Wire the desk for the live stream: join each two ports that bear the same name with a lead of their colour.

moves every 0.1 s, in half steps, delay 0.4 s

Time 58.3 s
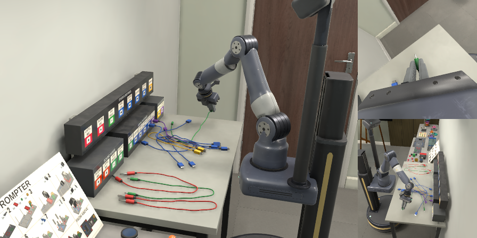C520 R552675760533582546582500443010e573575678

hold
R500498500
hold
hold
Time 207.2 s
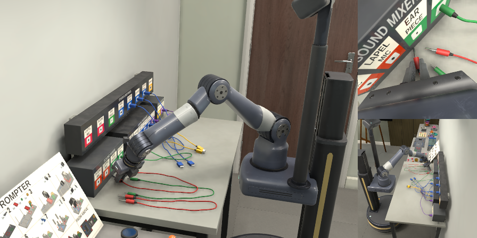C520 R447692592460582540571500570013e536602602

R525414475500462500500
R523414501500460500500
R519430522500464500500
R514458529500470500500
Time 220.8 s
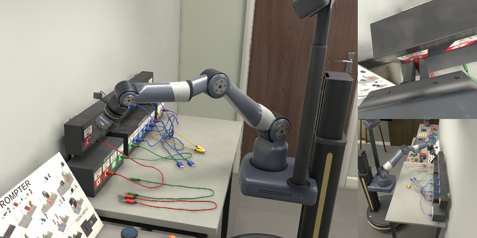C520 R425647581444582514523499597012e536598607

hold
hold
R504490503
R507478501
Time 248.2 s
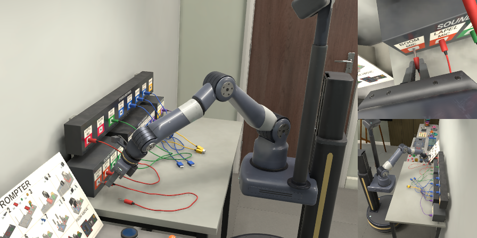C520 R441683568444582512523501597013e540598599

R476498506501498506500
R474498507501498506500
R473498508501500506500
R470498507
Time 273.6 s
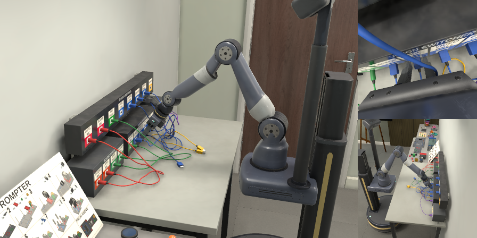C520 R463683686444582514523500597031e554576656

R591458507498500492500
R582472528498500492500
R549488548498500492500
R503504560498500492500
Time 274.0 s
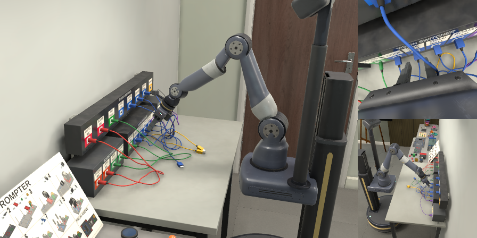C520 R473672685445582513523500597034e566569653

R462520560498500492500
R435532547499500494500
R430538531500500496500
R443540517
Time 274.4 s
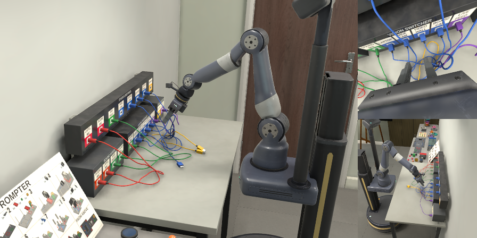C520 R489665690449585512523500597034e578564652

R463534511
R480524504
R491512500
R497504499
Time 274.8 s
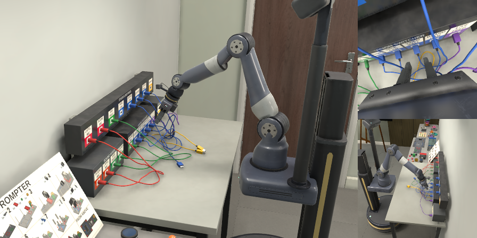C520 R477672700454588511523500597034e564571660

hold
hold
R503498501
hold
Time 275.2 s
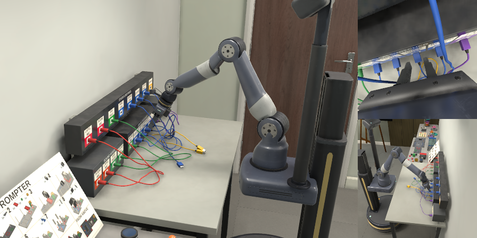C520 R471677702454588511523500597034e558575663

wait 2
R495508503
R489518506
R489522504
R490520503
R492514502
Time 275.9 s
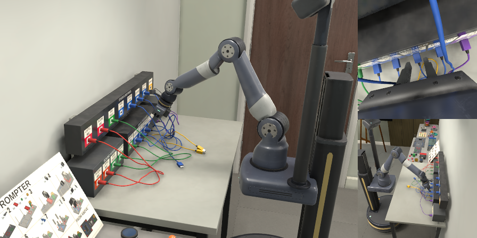C520 R471677702453588511523500597034e558575663

R496508500
hold
hold
R503500501500500500466
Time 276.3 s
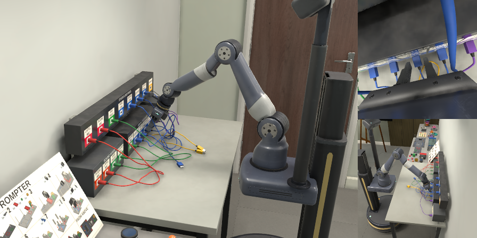C520 R469682703454588511523500597034e554578664

hold
hold
hold
hold
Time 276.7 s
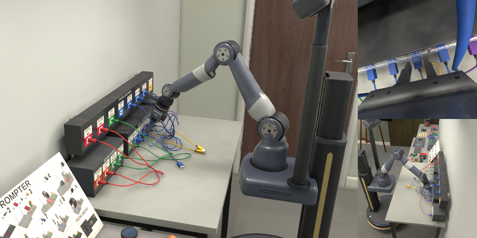C520 R468683703454588511523500597034e553579665

hold
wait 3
R502498504
hold
hold
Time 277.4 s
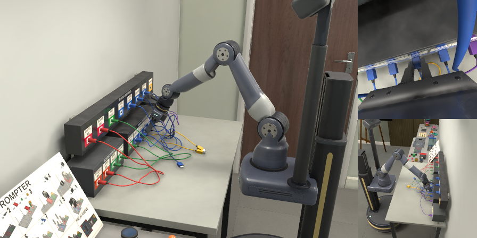C520 R468683703454588511523500597019e553579665

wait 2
R497498504501502502500
R489498506
R483498507500502504500
R480498509501500506500
R474498510502500508500
R468498513505500509500
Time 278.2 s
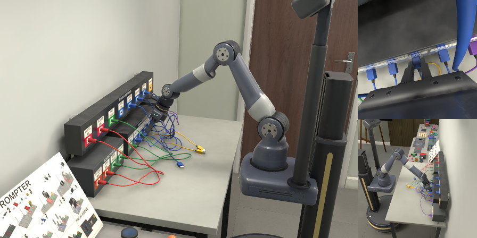C520 R468683703454588511522500597019e553579665

hold
hold
R486498508501500506500
R501498502501500502500
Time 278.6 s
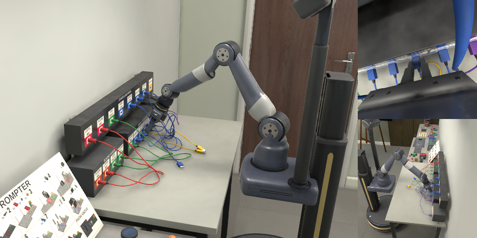C520 R468683703454588510523501597019e553580665

R504498503500500500500
R503498501
hold
hold
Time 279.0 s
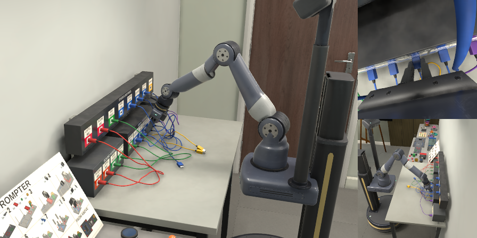C520 R468683703455589510523501597019e553580665

hold
R504498500
R507498501500500500500
hold
hold
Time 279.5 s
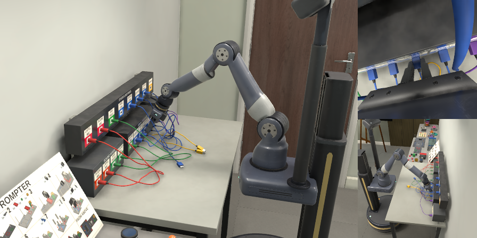C520 R468683703455589509523501597019e553579665

hold
hold
hold
R507498501499500498512
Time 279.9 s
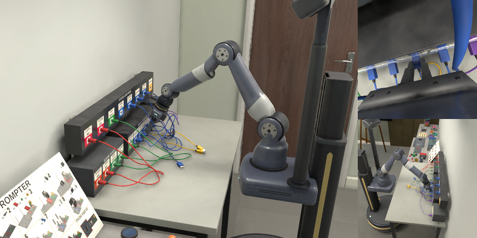C520 R468683703454588509522501597019e553579665

hold
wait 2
R504492498
R505480497
R511458496500500500482
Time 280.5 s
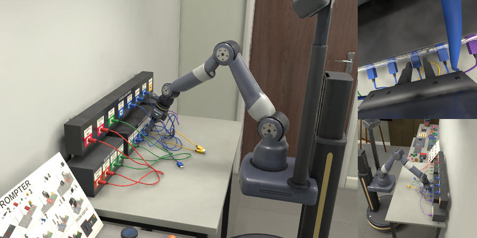C520 R469683703455589509522502597031e554579665

R518432495500498500500
R523414492501490502500
R526402488501480502500
R530398479501466502500
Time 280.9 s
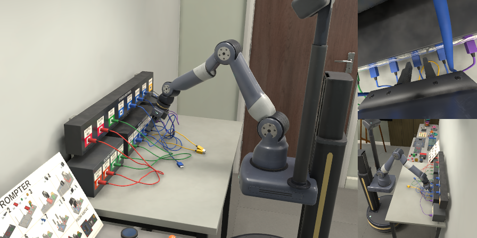C520 R469680702455589509522502597031e555578665

R534398470499452503500
R535406456499444503500
R538412440499438503500
R541430425497438504500
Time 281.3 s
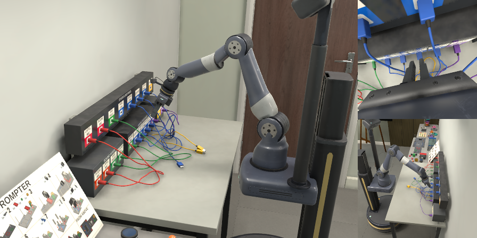C520 R474661700453588505511501599013e565571660

R543448408497436504500
R544468396497434504500
R542488393497434504500
R541508391496434502500
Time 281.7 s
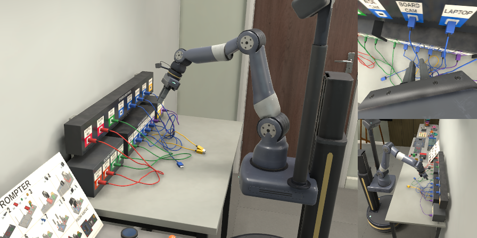C520 R482641690454587485469500595013e576565656

R539524392495434503500
R537540397495434503500
R534556408496436502500
R529572420496438500500
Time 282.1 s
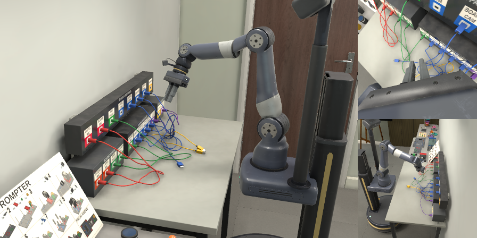C520 R492636668464586464428499570013e583562650

R527582433496438500500
R525592445496440500500
R520598457496444500500
R514600467496456500500
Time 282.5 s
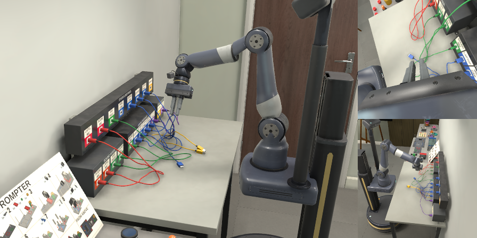C520 R500646646484584449404499528013e582562647

R512596475496470500500
R509584484498480501520
R506566490
R505548493500498500500
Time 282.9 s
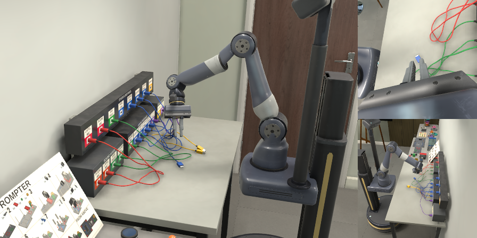C520 R504666635508583444401499485013e568567649

R504532495
R502516499
hold
hold
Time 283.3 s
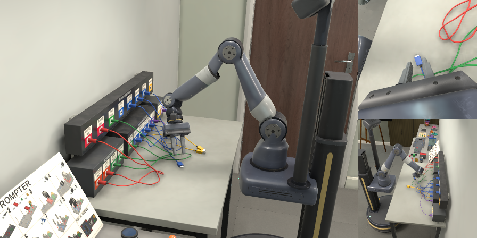C520 R506682632515582445404499473027e555574650

hold
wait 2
R502510495501490502500
R501520490501482502500
R503524489500486500500
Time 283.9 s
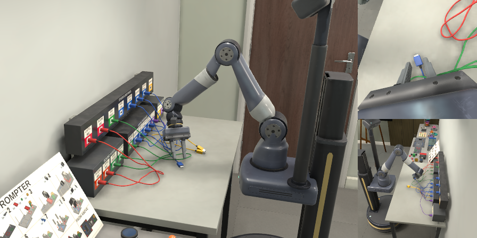C520 R506687631515582445404499473033e552576650

R504522491500494500500
R504516495
R504510498
R502504499
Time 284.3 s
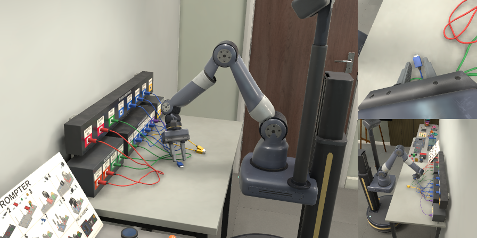C520 R506690630519582446406499465033e550578649

R502502499
R502502499500500500467
hold
hold
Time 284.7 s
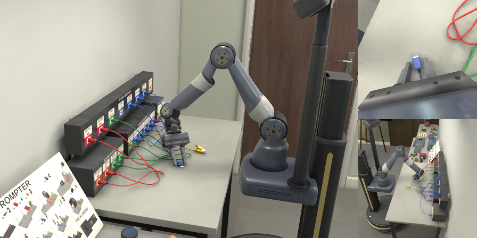C520 R506693629520582446407499464033e548579649

hold
hold
hold
hold
hold
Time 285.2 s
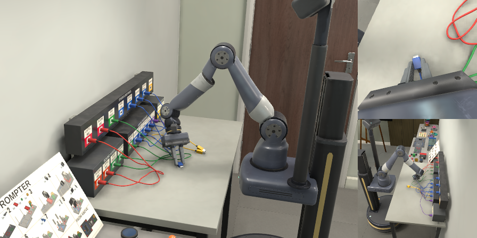C520 R506693629520582446407499464020e548579649

R505490504
R508476510
R509450520500504500500
R509428529500512500500
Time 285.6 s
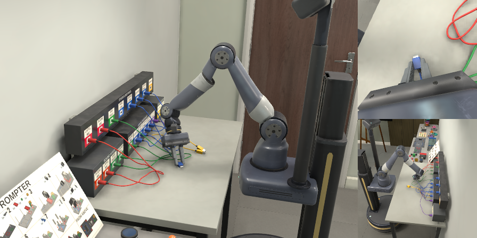C520 R506693629520582446407499464019e548579649

R504416537500534500500
R497412540500554500500
R487420539500568500500
R479426537500576500500
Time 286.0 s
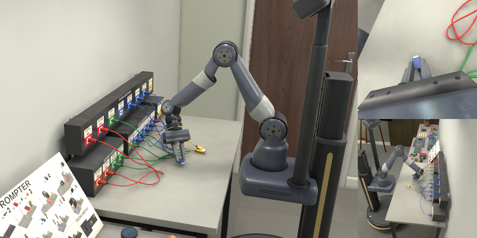C520 R507687631519582446406499465019e552577650

R470432537499578498500
R460438536500578500500
R450446534500578500500
R445452533500578500500
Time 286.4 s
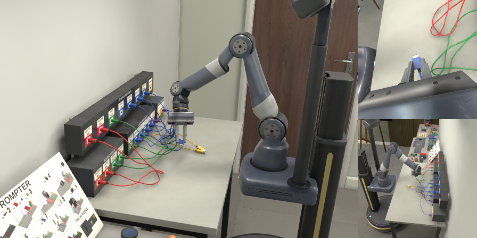C520 R506669639498582443400498501019e568567651

R437460530500576500500
R432466526500576500500
R435474519500570500500
R437480518501566502500
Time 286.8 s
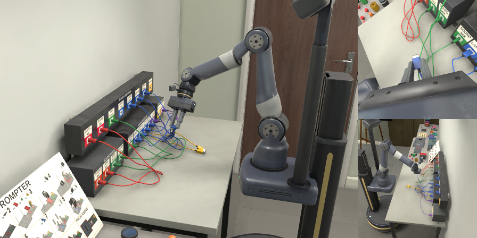C520 R498656647467582453418499557019e583562647

R442486516501558502500
R446490514500554500500
R444490515500552500500
R440490515499548503500
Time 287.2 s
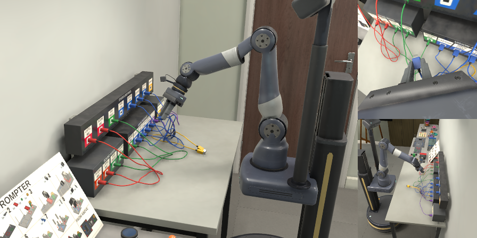C520 R484648652448582477460500592019e586561644

R432494517499538503500
R426498520500530500500
R433504519500516500500
R447506515
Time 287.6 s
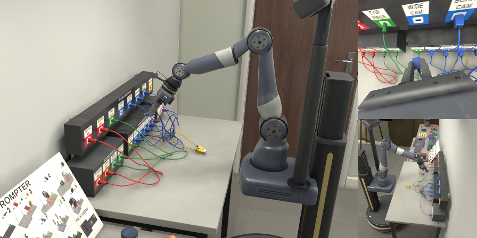C520 R471646655443582501501500600019e580562642

R465506510
R479506507
hold
hold
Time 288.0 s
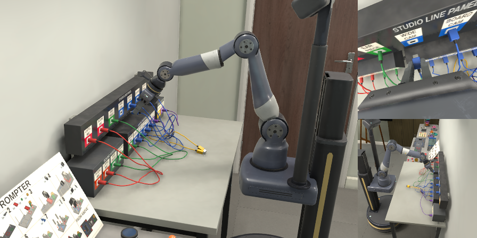C520 R455645658444582513522500598019e567567642

hold
hold
hold
hold
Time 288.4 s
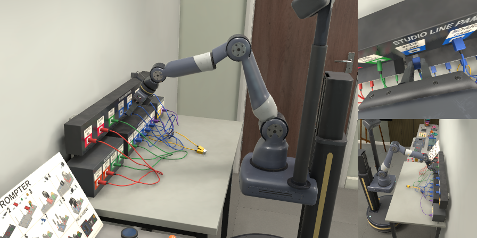C520 R449647660444582513522500598019e561570643

hold
R496498502
R492498502500502500500
R490498503
R489498504
R487498505
R484500504
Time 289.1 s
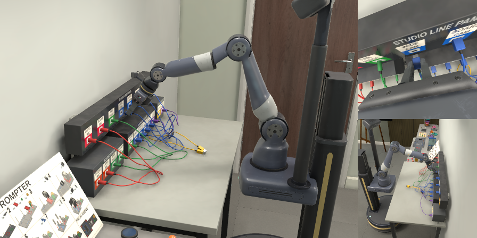C520 R449647660443581513522500598019e561570643

R482498505499500503500
R480498504500500504500
R478498505501500506500
R472498506502498508500
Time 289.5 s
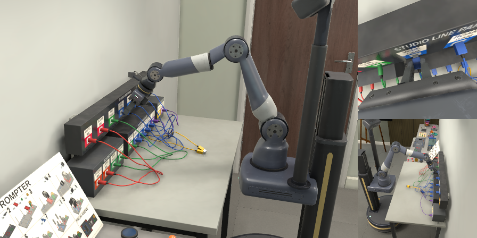C520 R446647660444582513523500597019e559571643

hold
R472498506
hold
hold
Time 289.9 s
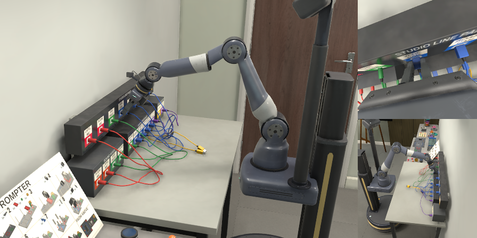C520 R445647661444582513523500597019e557573643

R489498504500500504500
R500498500500500500500
R503498501
R503498501
hold
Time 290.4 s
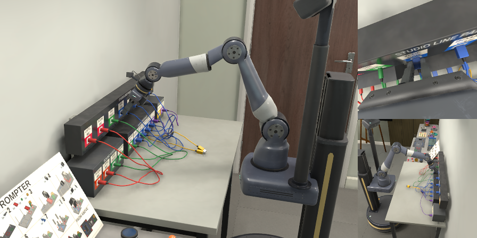C520 R445647661444582513523500597019e556573643

hold
hold
R502498499500500500512
hold
hold
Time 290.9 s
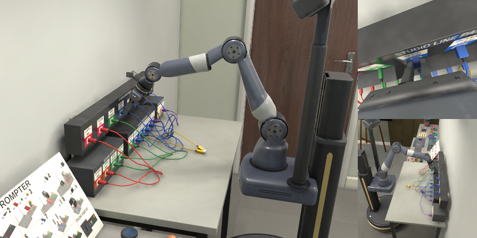C520 R445647661444582513523500597019e557572643

hold
R505492502
R507482501
R521468500500502500489
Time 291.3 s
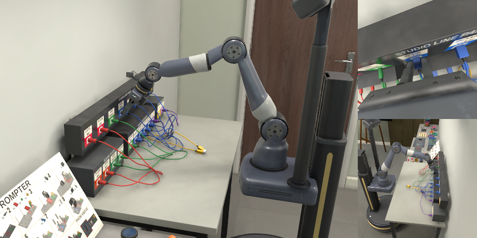C520 R445647661444582513523500597028e557572643

R539452501500506500500
R562448505500518500500
R583460509499536498500
R590476515498554496500
